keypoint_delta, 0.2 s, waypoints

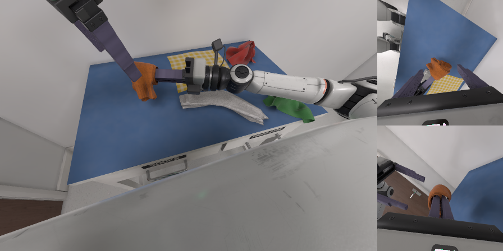R -122 237 319, -100 2 10, 7 84 54, 4. L -157 160 272, 6 95 30, -73 -16 67, 111. Base. Head -19 58. Camera 1138, 0 85 53, 100 0 0

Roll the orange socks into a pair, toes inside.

R500500500500496497500504502 L499493514506501506487506476 B500500500
